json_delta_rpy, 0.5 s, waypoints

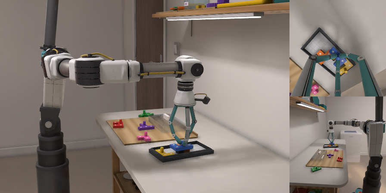R 549 -486 61, -2 0 -100, -86 -52 1, 7, tips 0 -9 199, 9 5 199, -10 6 199. Camera 202 -1790 506, 15 97 -19, 99 -15 -1

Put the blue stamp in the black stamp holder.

{"arm": {"position": {"x": 0.8, "y": 0.5, "z": -5.6}, "rotation": {"roll": -0.2, "pitch": -0.1, "yaw": 0.7}, "grip": 0.00, "thumb": {"thumb_x": 0.0, "thumb_y": 11.9, "thumb_z": -4.0}, "index": {"index_x": -15.8, "index_y": -8.0, "index_z": -6.9}, "middle": {"middle_x": 17.0, "middle_y": -10.8, "middle_z": -7.8}}}
